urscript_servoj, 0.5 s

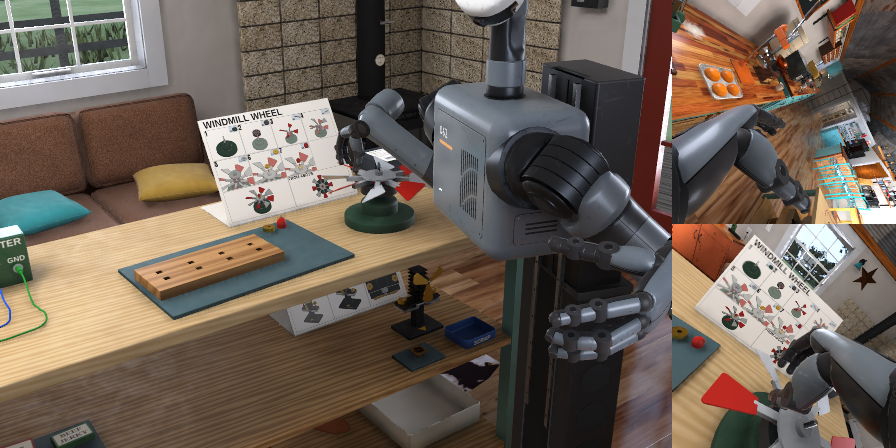R joints -31 12 60 134 16 -80 24, 149 -667 171, 4 -19 -98, 33 -93 19, 35, tips 17 21 124, 26 73 125, 6 73 125, -13 40 67. L joints -44 17 83 124 -70 65 -117, 235 529 408, 89 -45 -1, -42 -84 34, 96, tips 17 13 122, 29 -106 123, 6 -107 125, -18 -107 121. Torso joints 679. Base. Camera 623 1163 772, -21 -90 -38, -97 24 -3
servoj([-0.5343, 0.2012, 1.0400, 2.3368, 0.2813, -1.3994, 0.4222]) # right
rq_move(161) # right
set_thumb([0.017, 0.021, 0.124]) # right
set_index([0.026, 0.073, 0.125]) # right
set_middle([0.006, 0.073, 0.125]) # right
set_ring([-0.013, 0.040, 0.067]) # right
servoj([-0.7631, 0.2947, 1.4413, 2.1671, -1.2294, 1.1258, -2.0400]) # left
rq_move(0) # left
set_thumb([0.017, 0.013, 0.122]) # left
set_index([0.029, -0.106, 0.123]) # left
set_middle([0.006, -0.107, 0.125]) # left
set_ring([-0.018, -0.107, 0.121]) # left
set_torso([0.679])
set_base([0.000, 0.000, 0.0000])

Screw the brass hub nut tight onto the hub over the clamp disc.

servoj([-0.5034, 0.2479, 0.7866, 2.2306, 0.1777, -1.1003, 0.3772]) # right
rq_move(142) # right
set_thumb([0.017, 0.017, 0.124]) # right
set_index([0.026, 0.076, 0.125]) # right
set_middle([0.006, 0.077, 0.125]) # right
servoj([-0.7632, 0.2951, 1.4407, 2.1679, -1.2301, 1.1252, -2.0391]) # left
set_base([0.000, 0.000, 0.0001])
